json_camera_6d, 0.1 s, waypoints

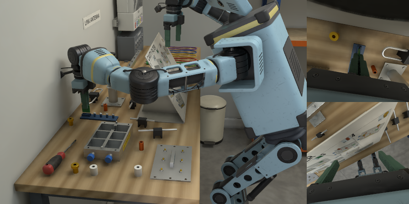R 87 -270 1415, 1 91 41, 43 -37 82, 110. L -270 12 1276, 1 91 42, 19 -42 89, 3. Base. Camera 1468, -1 -91 -41
{"right": {"position": [0.087, -0.270, 1.415], "rotation": [-0.902, -0.171, 0.396, 0.432, -0.373, 0.821], "gripper": 0.110}, "left": {"position": [-0.270, 0.012, 1.276], "rotation": [-0.982, -0.070, 0.174, 0.188, -0.418, 0.889], "gripper": 0.003}, "base": [0.000, 0.000, 0.000]}

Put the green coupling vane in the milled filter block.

{"right": {"position": [0.087, -0.271, 1.415], "rotation": [-0.902, -0.172, 0.396, 0.432, -0.373, 0.821], "gripper": 0.110}, "left": {"position": [-0.260, -0.011, 1.254], "rotation": [-0.982, -0.071, 0.174, 0.187, -0.420, 0.888], "gripper": 0.000}, "base": [0.001, 0.000, -0.001]}
